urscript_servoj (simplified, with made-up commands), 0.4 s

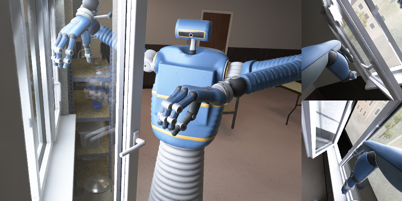R joints 156 64 56 109 -81 -79 40, 591 -417 1633, 1 0 -100, 100 0 1, 154, tips 26 -17 196, 37 167 199, 7 168 200, -22 168 194. L joints 126 54 52 114 15 18 -84, 779 163 1508, 53 -35 -77, -65 42 -64, 46, tips 27 -38 198, 37 -110 200, 7 -111 199, -22 -112 194. Torso joints 584. Camera 1560 432 1881, -86 -39 -33, -43 90 7
right: servoj([2.7215, 1.1218, 0.9796, 1.9049, -1.4185, -1.3722, 0.7068])
right: rq_move(0)
right: set_thumb([0.026, -0.017, 0.196])
right: set_index([0.037, 0.167, 0.199])
right: set_middle([0.007, 0.168, 0.200])
right: set_ring([-0.022, 0.168, 0.194])
left: servoj([2.1997, 0.9374, 0.9122, 1.9833, 0.2546, 0.3061, -1.4637])
left: rq_move(178)
left: set_thumb([0.027, -0.038, 0.198])
left: set_index([0.037, -0.110, 0.200])
left: set_middle([0.007, -0.111, 0.199])
left: set_ring([-0.022, -0.112, 0.194])
set_torso([0.584])

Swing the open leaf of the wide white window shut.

right: servoj([2.7204, 1.1187, 0.9807, 1.8982, -1.4110, -1.3782, 0.7011])
left: servoj([1.8398, 0.9086, 1.2046, 1.6093, 0.0153, -0.2130, -1.5295])
left: rq_move(180)
left: set_thumb([0.026, -0.039, 0.198])
left: set_middle([0.007, -0.111, 0.200])
